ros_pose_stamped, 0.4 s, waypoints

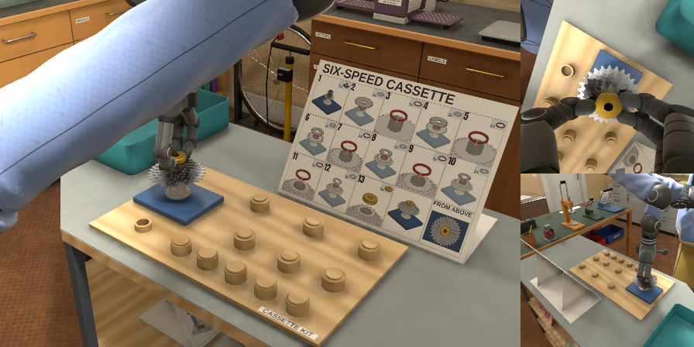R 703 -356 113, 0 -1 -100, 100 1 0, 33, tips 0 -29 158, 15 27 160, -15 26 160. Base. Camera -315 -760 691, 85 19 -49, 23 -97 1
pose: {position: {x: 0.7025, y: -0.3560, z: 0.1133}, orientation: {x: 0.703, y: 0.711, z: -0.003, w: 0.001}}
gripper: {position: 0.0325}
thumb: {thumb_x: 0.0000, thumb_y: -0.0285, thumb_z: 0.1581}
index: {index_x: 0.0152, index_y: 0.0272, index_z: 0.1599}
middle: {middle_x: -0.0152, middle_y: 0.0258, middle_z: 0.1603}
base: {forward: 0.0000, left: 0.0000, turn_left: 0.000}

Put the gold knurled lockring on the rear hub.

pose: {position: {x: 0.7030, y: -0.3553, z: 0.1142}, orientation: {x: 0.706, y: 0.708, z: -0.003, w: -0.001}}
gripper: {position: 0.0378}
thumb: {thumb_x: 0.0000, thumb_y: -0.0318, thumb_z: 0.1583}
index: {index_x: 0.0152, index_y: 0.0304, index_z: 0.1599}
middle: {middle_x: -0.0152, middle_y: 0.0289, middle_z: 0.1602}
